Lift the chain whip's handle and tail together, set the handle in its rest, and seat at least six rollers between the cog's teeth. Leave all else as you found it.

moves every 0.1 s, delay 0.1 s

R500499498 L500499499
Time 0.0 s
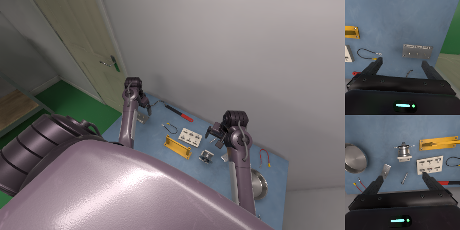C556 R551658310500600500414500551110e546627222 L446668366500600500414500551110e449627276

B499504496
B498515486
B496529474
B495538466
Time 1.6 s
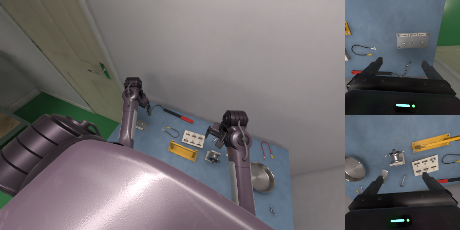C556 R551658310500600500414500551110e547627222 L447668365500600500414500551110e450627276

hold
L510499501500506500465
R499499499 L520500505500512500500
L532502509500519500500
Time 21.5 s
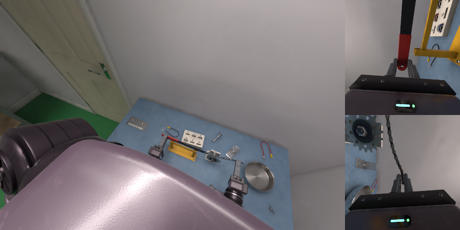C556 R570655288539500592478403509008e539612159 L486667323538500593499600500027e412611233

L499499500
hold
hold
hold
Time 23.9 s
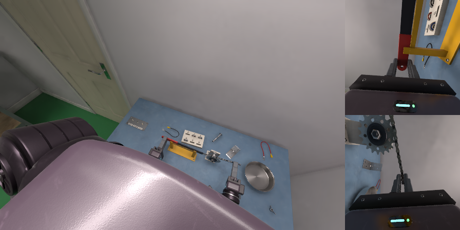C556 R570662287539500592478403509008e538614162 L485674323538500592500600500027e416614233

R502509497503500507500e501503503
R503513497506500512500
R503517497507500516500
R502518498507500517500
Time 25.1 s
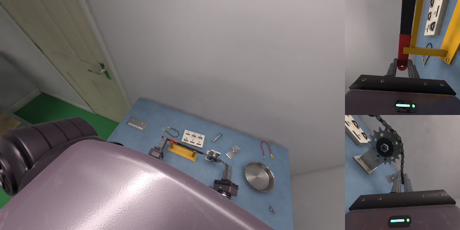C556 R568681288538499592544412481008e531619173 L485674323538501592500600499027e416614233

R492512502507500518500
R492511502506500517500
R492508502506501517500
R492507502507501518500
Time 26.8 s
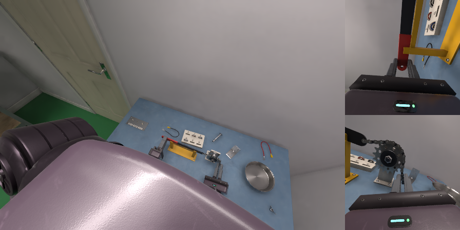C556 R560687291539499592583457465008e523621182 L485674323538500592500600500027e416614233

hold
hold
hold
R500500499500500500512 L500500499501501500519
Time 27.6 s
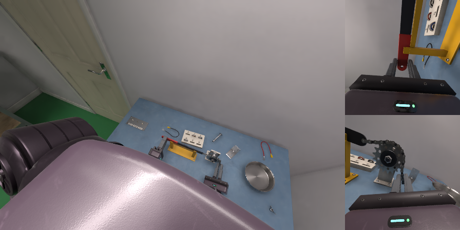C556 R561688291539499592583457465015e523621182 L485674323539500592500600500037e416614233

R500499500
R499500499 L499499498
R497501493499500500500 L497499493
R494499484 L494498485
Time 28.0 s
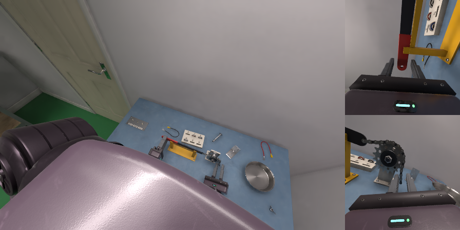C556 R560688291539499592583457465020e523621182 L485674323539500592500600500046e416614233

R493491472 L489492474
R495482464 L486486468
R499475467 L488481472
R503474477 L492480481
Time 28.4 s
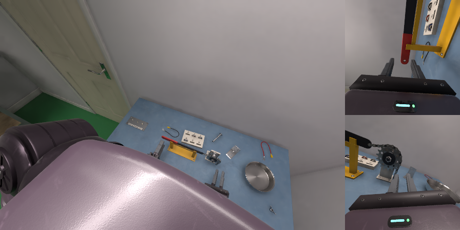C556 R558684280539500592583456465020e520616172 L481671313539501592500600499046e412608227

R504484489 L497488492
hold
hold
hold
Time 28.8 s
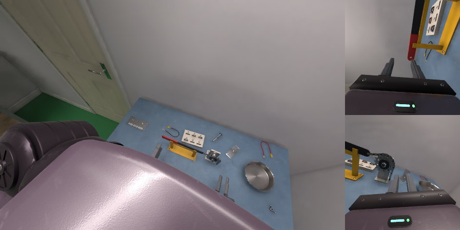C556 R559677275539500592583457465020e518610166 L479665309539500592500600500046e408604226

hold
hold
L500500499
R501501500 L501500499
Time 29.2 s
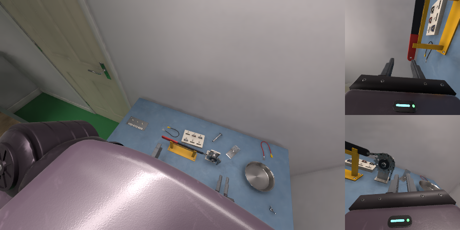C556 R559677274539500592583456465020e518611166 L479666309539500592500600500046e408604225

R501501500
hold
hold
hold
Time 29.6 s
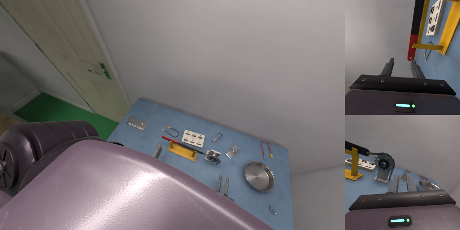C556 R559677274539500592583457465020e518611166 L479666308539500592500600500046e408604225

hold
hold
hold
hold
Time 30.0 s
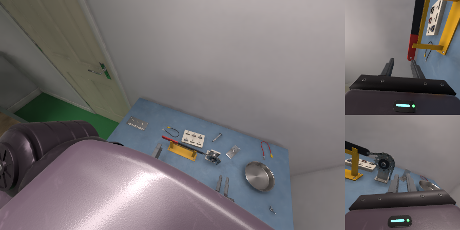C556 R559677274539500592583456465020e518611166 L479666309539500592500600500046e408604225

hold
hold
hold
hold
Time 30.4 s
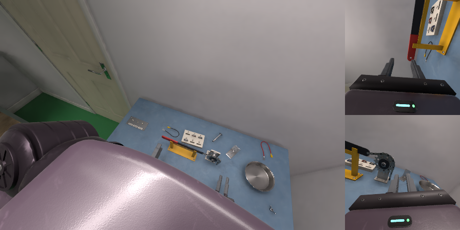C556 R559677274539500592583456465020e518611166 L479666308539500592500600500046e408604225

done
